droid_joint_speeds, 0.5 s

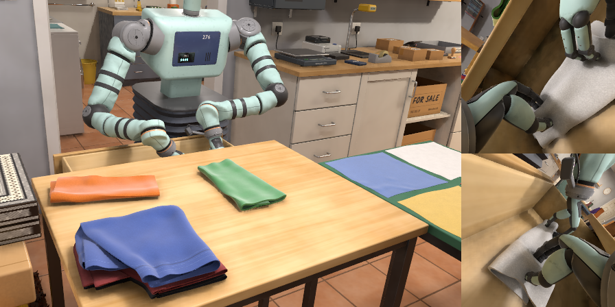R joints 17 32 -14 102 97 -100 -36, 393 -191 680, 0 0 -100, -1 100 0, 27, tips 11 19 105, 18 59 106, 4 59 105. L joints 62 14 -83 97 56 -114 132, 392 -44 682, -9 9 -99, -100 0 9, 28, tips 14 -19 105, 18 -60 105, 3 -59 105. Torso joints 191. Base. Camera 1606 -762 1311, -78 50 -37, 51 86 6

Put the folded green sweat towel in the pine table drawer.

[-0.01, 0.01, 0.02, -0.02, 0.02, 0.00, -0.03, 0.54, 0.003, -0.008, 0.000, 0.000, 0.011, 0.000, 0.000, 0.010, 0.000, 0.02, 0.00, -0.02, -0.01, 0.00, 0.02, 0.01, 0.50, -0.001, 0.010, 0.000, 0.000, -0.011, 0.000, 0.000, -0.012, 0.000, 0.001, 0.000, 0.000, 0.000]
